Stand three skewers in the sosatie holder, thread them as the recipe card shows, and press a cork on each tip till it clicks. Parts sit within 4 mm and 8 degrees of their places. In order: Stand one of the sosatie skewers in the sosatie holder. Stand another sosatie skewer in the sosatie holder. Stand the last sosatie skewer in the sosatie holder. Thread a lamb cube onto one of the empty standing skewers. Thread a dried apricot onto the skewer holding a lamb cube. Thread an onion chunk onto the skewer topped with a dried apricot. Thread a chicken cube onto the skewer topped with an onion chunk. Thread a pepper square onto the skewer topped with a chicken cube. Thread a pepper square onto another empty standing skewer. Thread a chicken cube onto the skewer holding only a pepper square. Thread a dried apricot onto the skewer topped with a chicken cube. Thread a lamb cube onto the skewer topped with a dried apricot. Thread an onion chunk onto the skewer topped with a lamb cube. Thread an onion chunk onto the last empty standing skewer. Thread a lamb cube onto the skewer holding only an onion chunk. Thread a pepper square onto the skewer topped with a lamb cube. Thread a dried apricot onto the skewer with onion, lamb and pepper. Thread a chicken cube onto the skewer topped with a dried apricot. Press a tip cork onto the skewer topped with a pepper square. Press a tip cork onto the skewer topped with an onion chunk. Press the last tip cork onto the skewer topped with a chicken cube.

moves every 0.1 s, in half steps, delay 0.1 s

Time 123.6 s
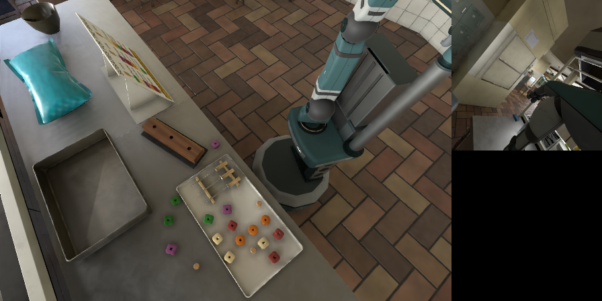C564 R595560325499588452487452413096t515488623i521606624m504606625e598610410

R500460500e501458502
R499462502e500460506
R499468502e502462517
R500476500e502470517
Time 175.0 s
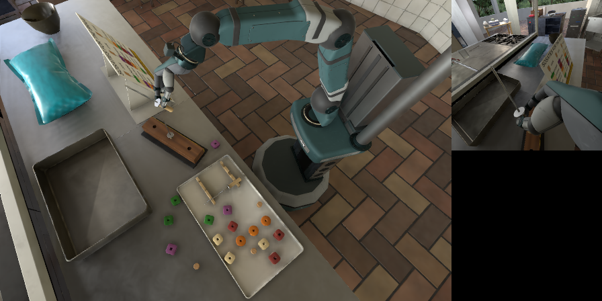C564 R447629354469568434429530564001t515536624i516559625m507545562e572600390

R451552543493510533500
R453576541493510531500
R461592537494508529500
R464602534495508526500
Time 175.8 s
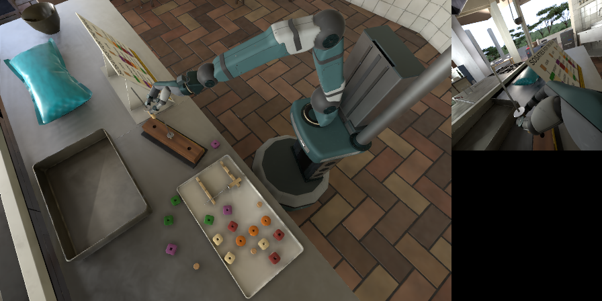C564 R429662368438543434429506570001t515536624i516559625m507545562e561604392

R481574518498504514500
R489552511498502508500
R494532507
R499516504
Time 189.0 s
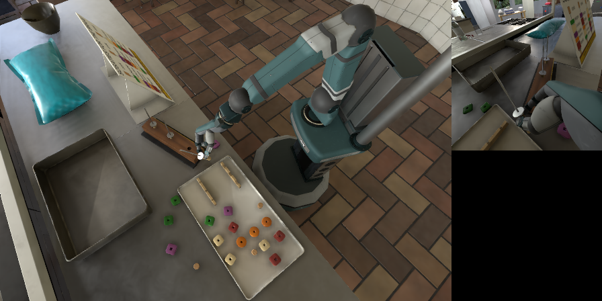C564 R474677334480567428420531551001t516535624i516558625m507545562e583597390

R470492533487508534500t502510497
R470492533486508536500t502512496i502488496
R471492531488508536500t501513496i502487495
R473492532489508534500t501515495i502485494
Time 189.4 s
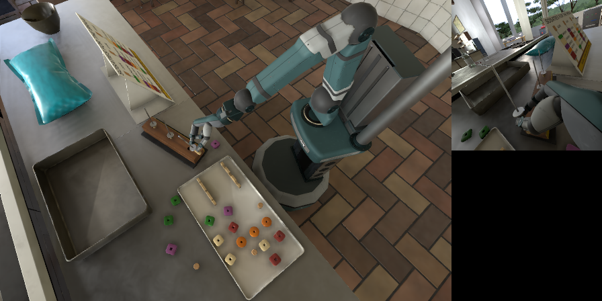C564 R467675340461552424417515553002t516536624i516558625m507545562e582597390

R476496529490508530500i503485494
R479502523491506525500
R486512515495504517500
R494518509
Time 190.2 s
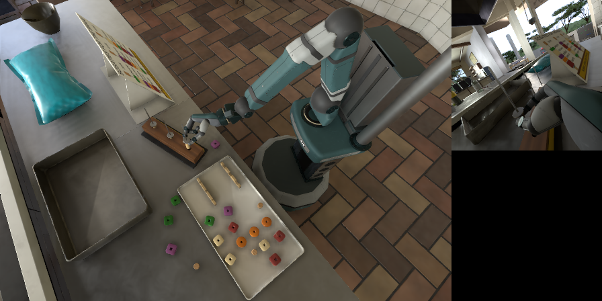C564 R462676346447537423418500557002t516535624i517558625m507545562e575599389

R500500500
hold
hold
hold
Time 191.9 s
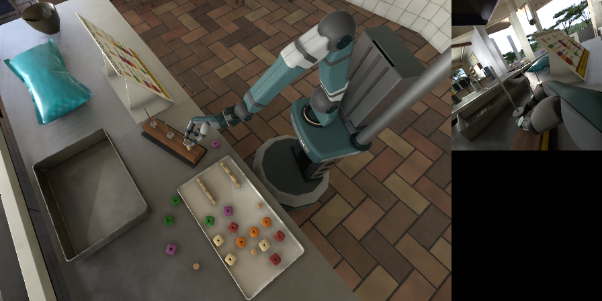C564 R462682347447538424418498557002t516535624i516559625m507545563e570600388

R500524500
R502524501
R502522501
R500520500
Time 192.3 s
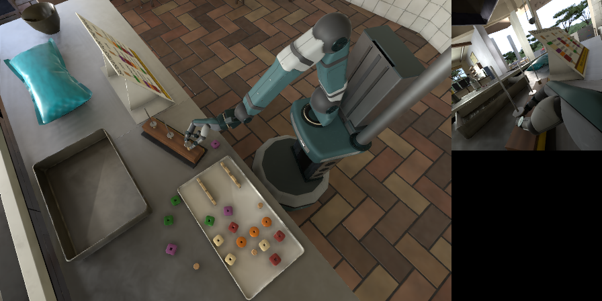C564 R462686347447538424418498557002t516535624i516559625m507545563e568601387

R500512500
R500504500
hold
hold
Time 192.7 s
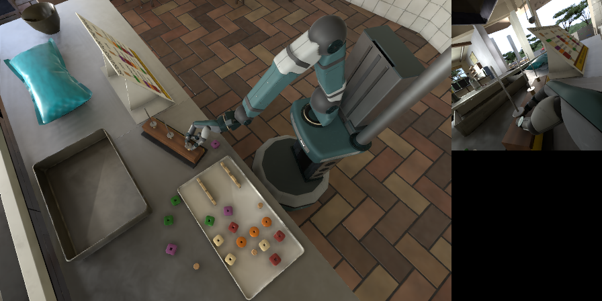C564 R462688347447538424418498557002t516536624i516559625m507545563e565602386

Rt500505498i501494498
Rt500502500i500498500
Rt500499500i500501500
Rt500497500i499503500
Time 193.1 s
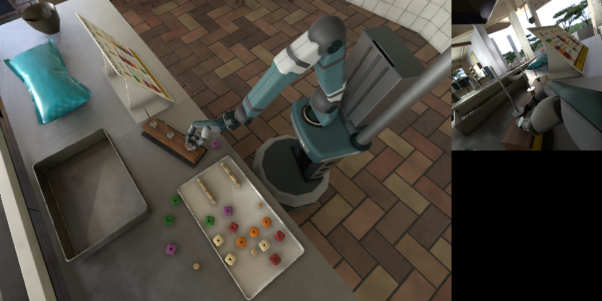C564 R462688347447538424418498557003t515535624i516560626m507545563e565602386

Rt500495500i499505500
Rt500484499i500516499m500499505
Rt500487500i500513500m500500504
Ri500508500m500500505
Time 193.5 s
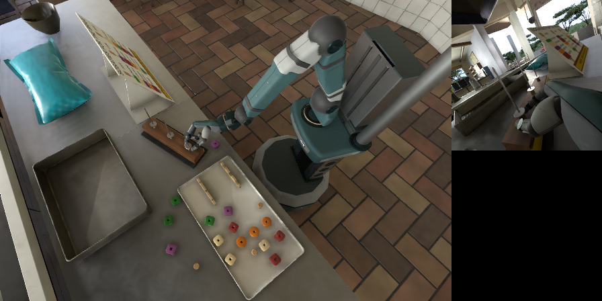C564 R462688347447538424418498557012t515529624i515566626m507545564e565602386

Rm500500506
hold
Rm499499505
hold
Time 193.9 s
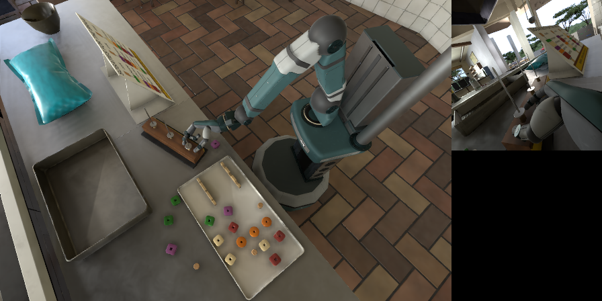C564 R462688347447538424418498557025t515520624i515574626m507544572e565602386

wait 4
R501500502
R507498512500502500500
R517496521500504500500
R529488524
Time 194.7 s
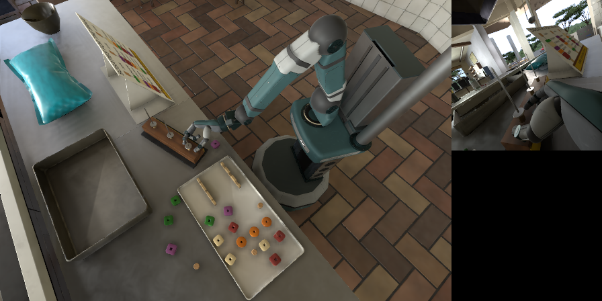C564 R463688349446538425418498557025t515520624i515574626m506544574e567602387

R536482518504500499500
R538468492509494498500
R538462461512486495500
R545466435516480494500
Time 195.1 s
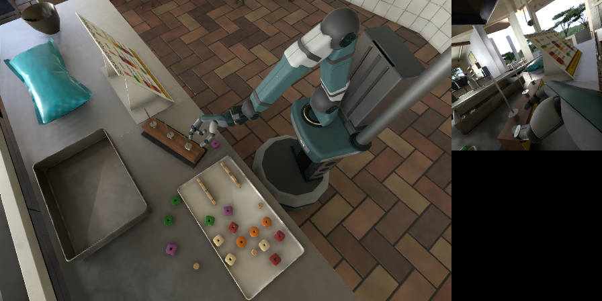C564 R470683349448541425417496556025t515520624i515574626m506544574e578598390

R550474422519474493500
R554484415521472493500
R557492412520470495500
R558498410520470495500
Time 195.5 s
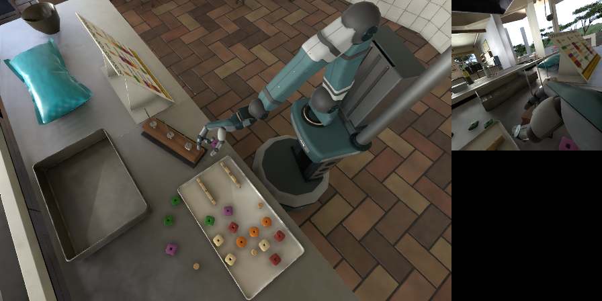C564 R480679336462552424409494542025t515520624i515574626m506544574e586597391

R558502410520468495500
R556504410522468496500
R556506410519468497500
R556506410519468499500
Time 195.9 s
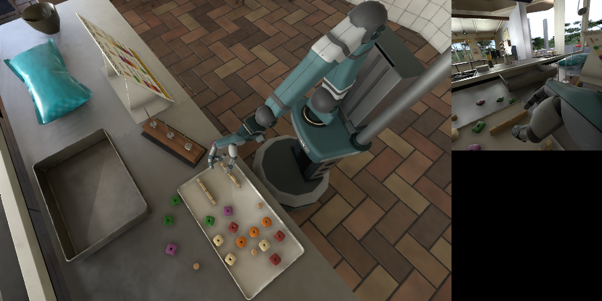C564 R493680316482566427402492517025t515520624i515574626m506544574e589596390

R557506412519468499500
R557506412519468499500
R558508410519468499500
R558508410518468501500
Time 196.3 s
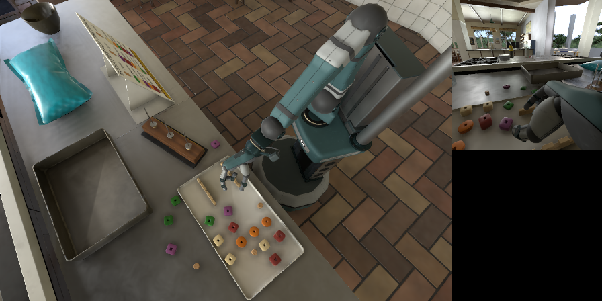C564 R503682301496575434400492496025t515520624i515574626m506544574e588597388

R557508412518468501500
R560508411518468501500
R560510411518468501500
R560508409518468503500
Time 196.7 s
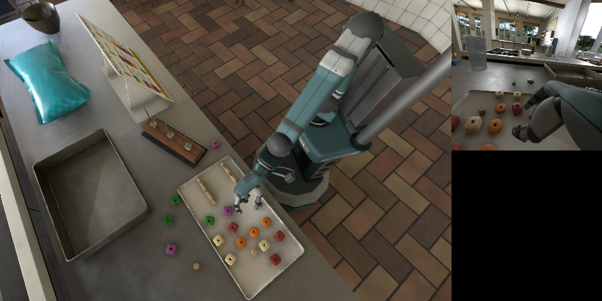C564 R515684284510583445404493473025t515520624i515574626m506544574e585598381

R560508409517468505500
R560508411517468505500
R559508413515470504500
R555508422514474504500
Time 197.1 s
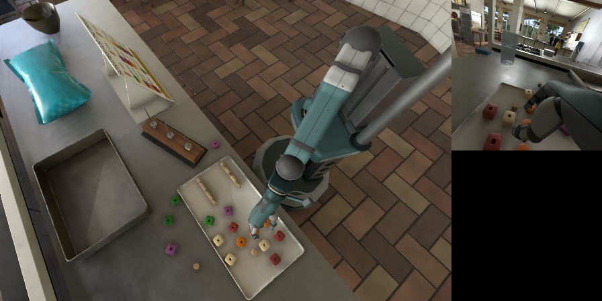C564 R527686267518590461413496451025t515520624i515574626m506544574e582601371

R545508434512478503500
R534504453508484502500
R522502471504490501500
R512500485502496501500
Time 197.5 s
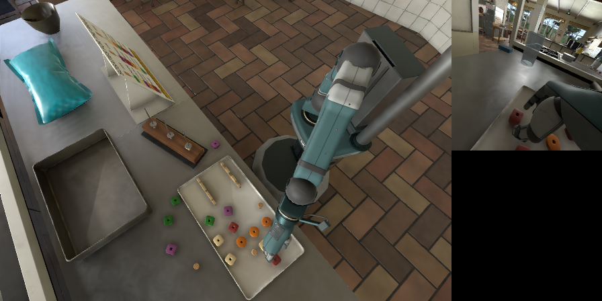C564 R537687253522594473423500436025t515520624i515574626m506544574e581605361

R506500493
R503500497500500500500
hold
R500500500
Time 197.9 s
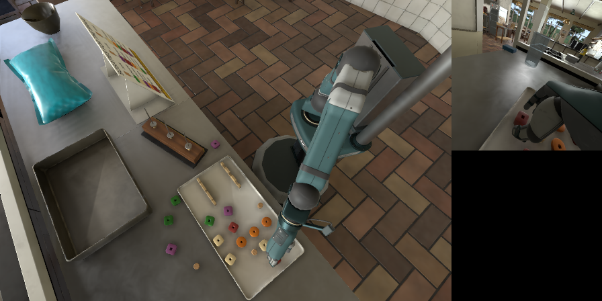C564 R538687251522594474424500435025t515520624i515574626m506544574e581605360

hold
hold
R493510496
R486520492
R484530491500502500500
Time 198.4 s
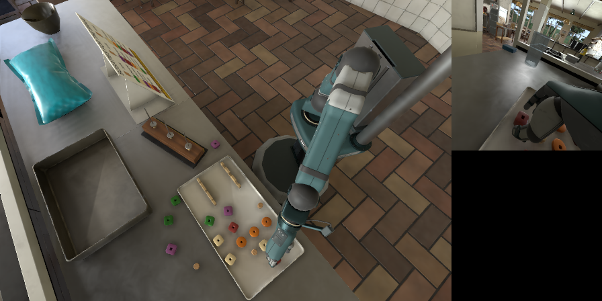C564 R537689251522594474424500435025t515520624i515574626m506544574e580605360

R489536495
R494534498
R496524499
R500512500
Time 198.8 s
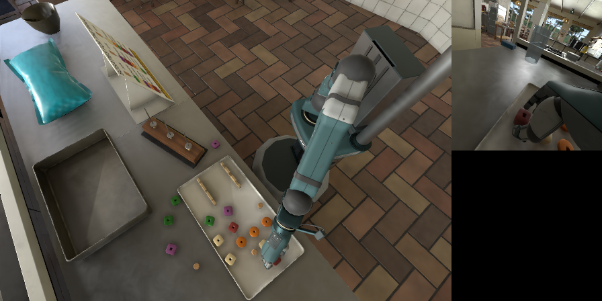C564 R535696250522594474423500436025t515520624i515574626m506544574e578608356

R500504500
hold
hold
Rt500505500i500494500
hold
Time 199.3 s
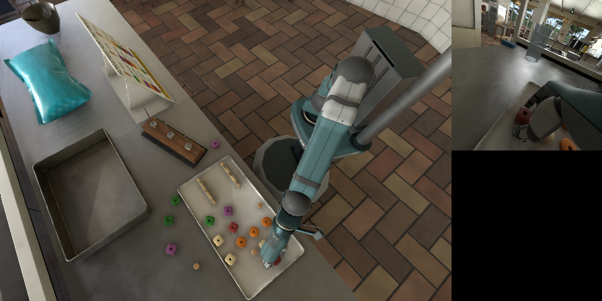C564 R535697250522594474423500436023t515520624i515573626m506544574e578608355

Rt500505500i500493500
Rt500504500i500493500
Rt500504500i500493500
Rt500501500i500497499
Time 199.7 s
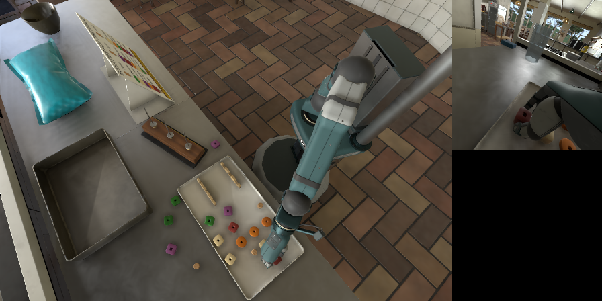C564 R535697250522594474423500436016t515525625i515566626m506544574e578608355

Rt500505499i501494498m500500499
Rt500509498i501491497m501500497
Rt500511497i501490497
Rt501511497m500500497
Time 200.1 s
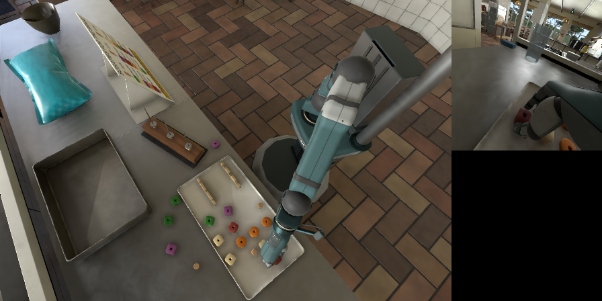C564 R535697250522594474423500436014t515525624i515565625m507544572e578608355

Rt501512497i501489497m500500497
Rm500500497
R499496502i502489497m500500497
R499484502
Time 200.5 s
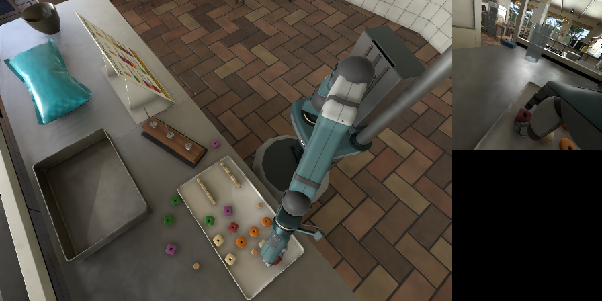C564 R535697250522594474423500436014t515526624i515565625m507544569e578608355

R496470505t501511498m500500497
R489458516500502500500
R478454529500506500500
R463454550500510500500m500500497
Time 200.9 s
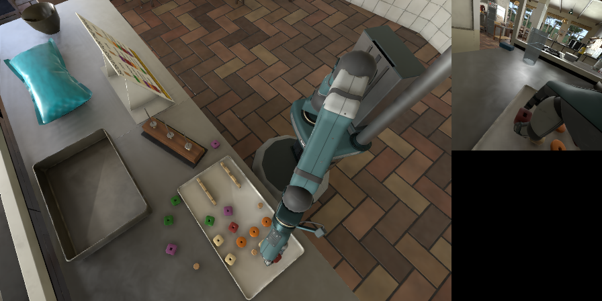C564 R534690252521594473422499437014t515526624i515565625m507544566e579607358

R449460565500514500500
R442462575501516498500
R439462581502518499500
R436460582502518501500
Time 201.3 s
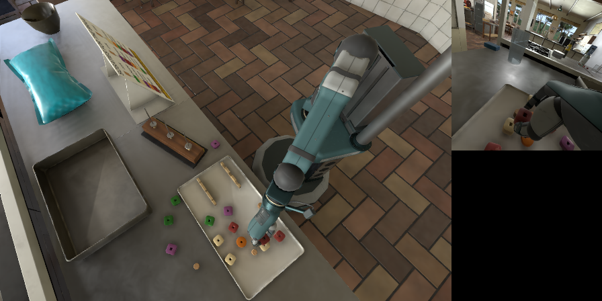C564 R522680267518594471415500447014t515526624i515565625m507544563e580601370

R434460582500520500500m500501499
R436462582500520500500
R436460584502520501500
R434460583502520501500
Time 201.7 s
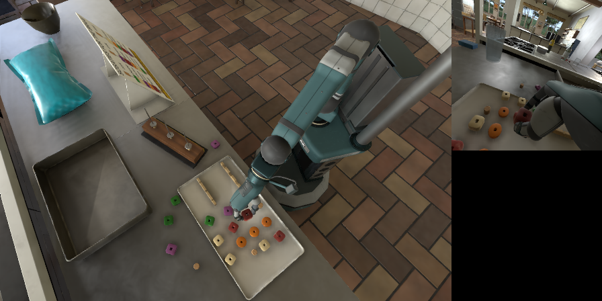C564 R510673282514594468409500458015t515526624i515565625m507545562e582599377

R434460582502520501500
R434460582502520501500
R436460584500520500500
R435462586500522500500
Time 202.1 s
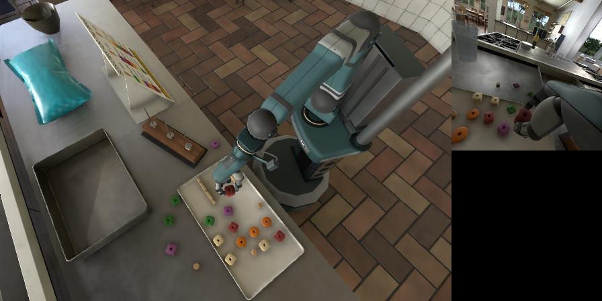C564 R497664298510594467404500472015t515526624i515565625m507545562e584598383

R435462586500522500500
R434462583502520501500
R433464585502520501500
R433470587500522500500
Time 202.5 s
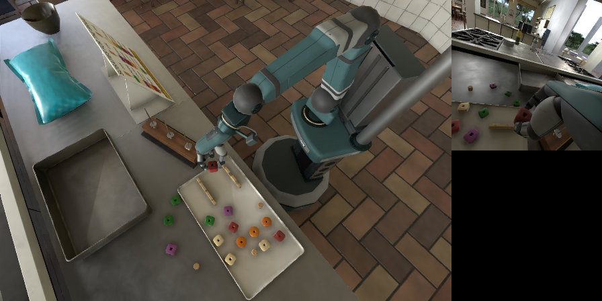C564 R482655317504594466401500489015t515526624i515565625m507545562e584597387

R433474587500522500500
R433480587502520501500
R435488586502520501500
R442496577499518502500t502511497
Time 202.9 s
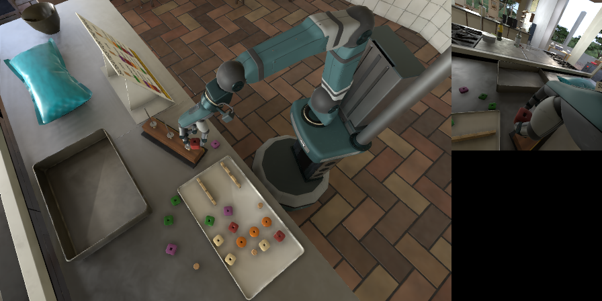C564 R470651333500594466400500502015t515526624i515565625m507545562e581598388

R451502565499514502500
R466506547500510500500
R479506530500506500500
R489504516
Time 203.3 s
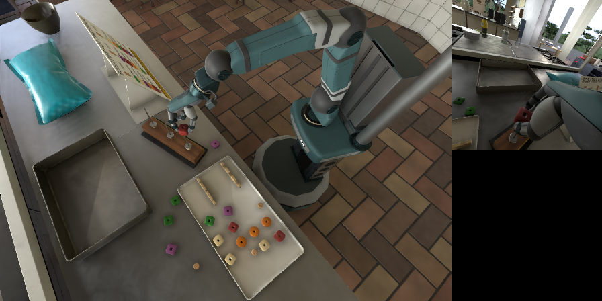C564 R461652344496594466401500512015t516526624i515565625m507545562e577598389

R494502509
hold
R499500502500500500500
hold
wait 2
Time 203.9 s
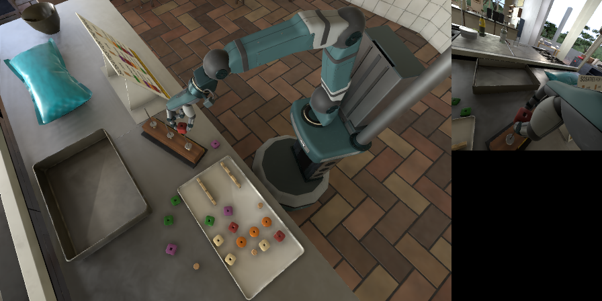C564 R460652345496594466401500513015t516526624i515565625m507545562e576599389

R498506501
R495514503
R497518503
R499520502
R500524500
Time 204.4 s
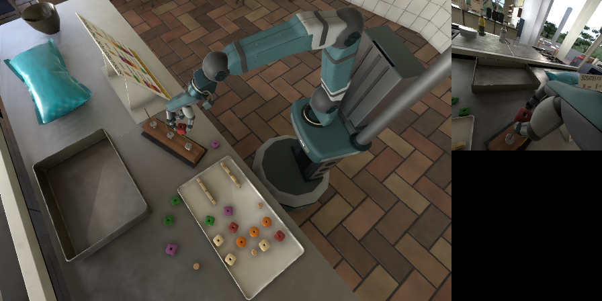C564 R460655346496594466401500513015t516526624i515565625m507545562e576599389

R500530500
R500542500
R500550500
R500558500
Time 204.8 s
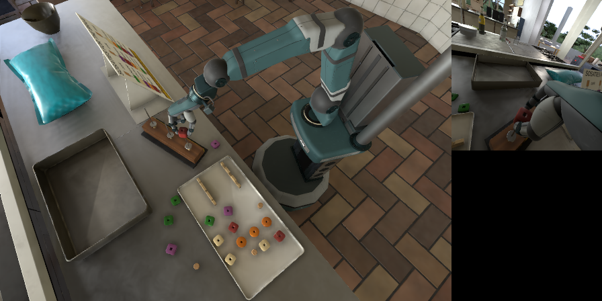C564 R460663346496594466401500513015t516526624i515565625m507545562e574599388

R500562500
R499562502
R499558502
R499546502
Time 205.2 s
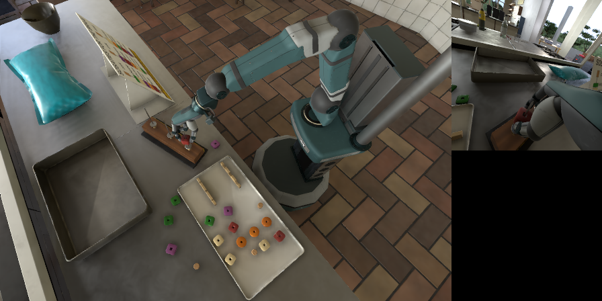C564 R460676346496594466401500513015t516526624i515565625m507545562e571600387

R500530500
R500514500
hold
hold
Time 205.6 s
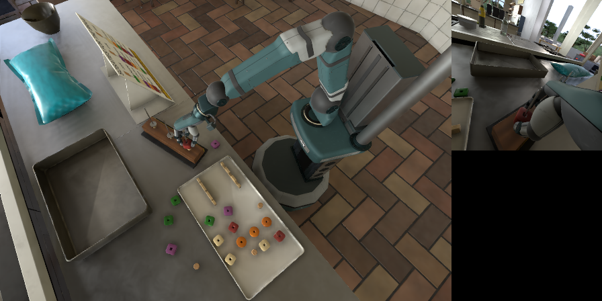C564 R460681346496594466401500513015t516526624i515565625m507545562e570601387

hold
Rt500506499i500495499
Rt501500500i500499500
Rt500498500i500502500
Rt500496500i500504500
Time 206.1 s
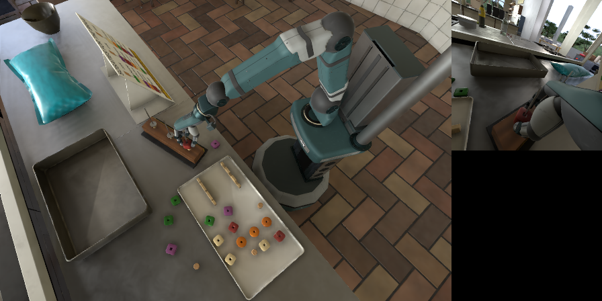C564 R460681346496594466401500513016t516525624i515566626m507545562e570601387

Rt499493500i500508500m500499503
Ri500508500m500498507
Rt499498500i500505500m500498507
Ri500501500m500499507
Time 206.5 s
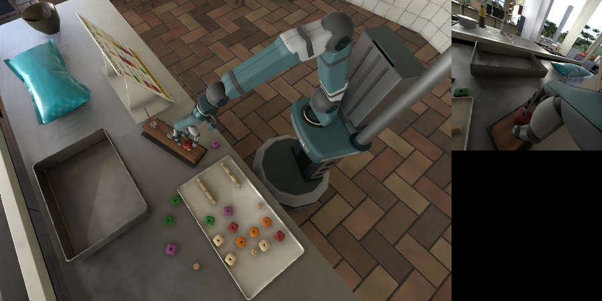C564 R460681346496594466401500513026t515518624i515575626m507543568e570601387

Rt500501500m500501505
Rm500501504
R501494502
R501480504500502500500
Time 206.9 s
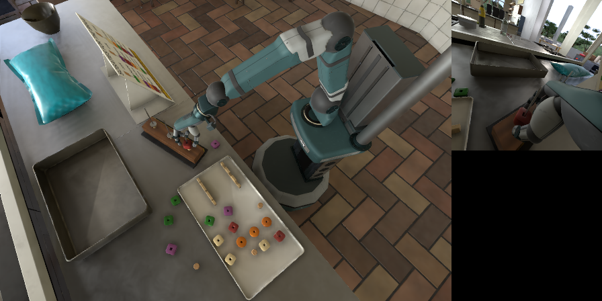C564 R460681346496594466401500513025t515519624i515574626m507543573e570601387

R500460506
R500444506
R501428504
R501410502
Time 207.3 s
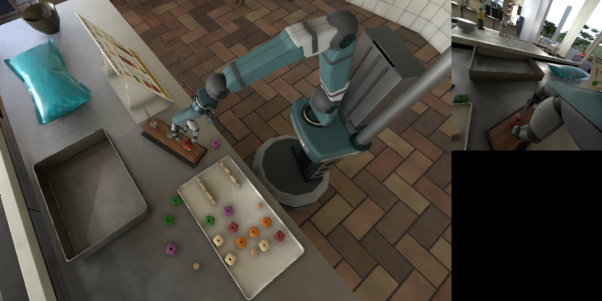C564 R460672347495594466401500514025t515519624i515574626m507544574e572600388

R505398497
R514396487498498499500
R535420470496496501500
R560458446493492502500
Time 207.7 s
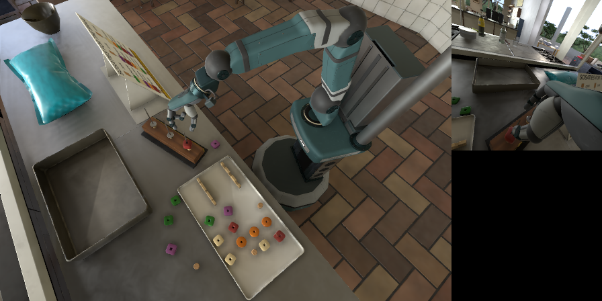C564 R462651345495594465401500513025t515519624i515574626m507544574e577598389

R577496432491490502500
R580522427491488502500
R578538428489488501500
R578546428490488499500
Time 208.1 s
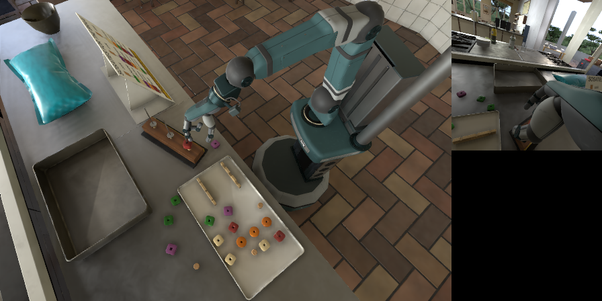C564 R479652330497591459400498505025t515519624i515574626m507544574e589596392

R578548428490488499500
R577550430490486499500
R577552430492486500500
R578552428490484499500
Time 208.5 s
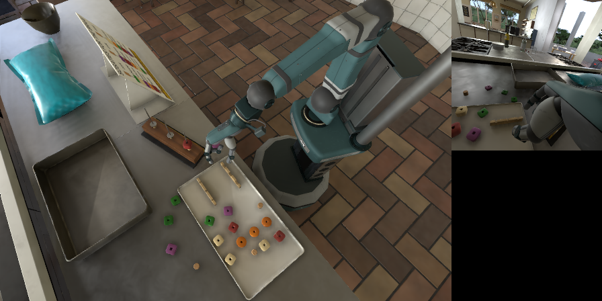C564 R493661318500588453400498497025t515519624i515574626m507544574e593596393

R578550428490486497500
R578550428490484497500
R578552428490484497500
R578552428490484497500
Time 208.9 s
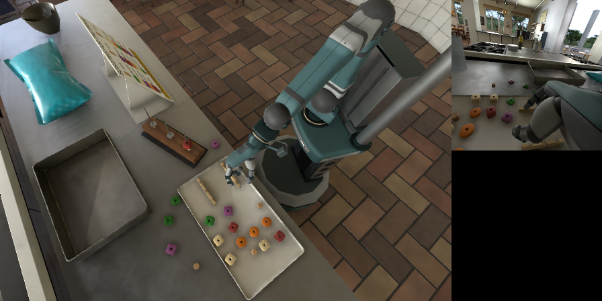C564 R509672303506585448401498486025t515519624i515574626m507544574e594596393

R577552430490484497500
R577552430491484495500
R572548433491486495500
R563542443491488495500
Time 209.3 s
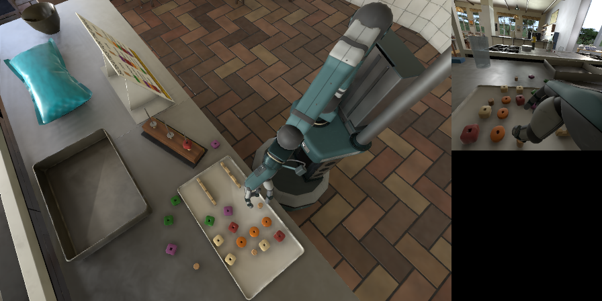C564 R526684288515581444404499474025t515519624i515574626m507544574e591596387

R549532455492490498500
R536520468496492499500
R522512481499496498500
R511504491
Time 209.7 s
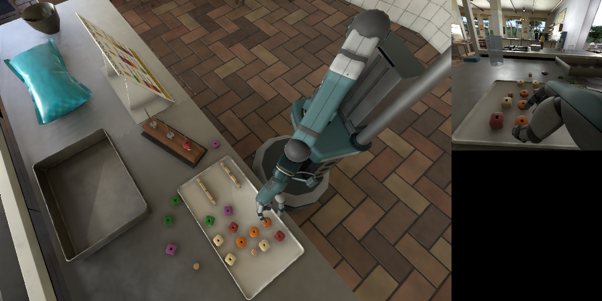C564 R534688281519579442405500469025t515519624i515574626m507544574e589597383

R505502497498500499500
hold
hold
hold
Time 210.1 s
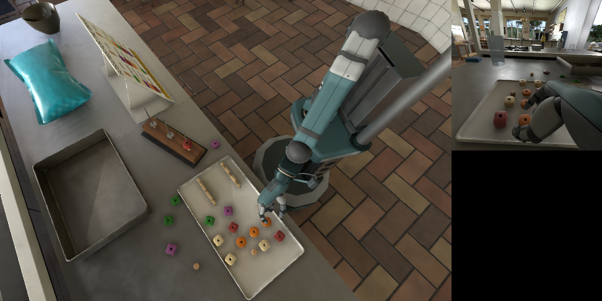C564 R535689280519579441405500468025t515519624i515574626m507544574e589597383

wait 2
R493510496
R485522494500502500500
R481532495
R484534498500502500500
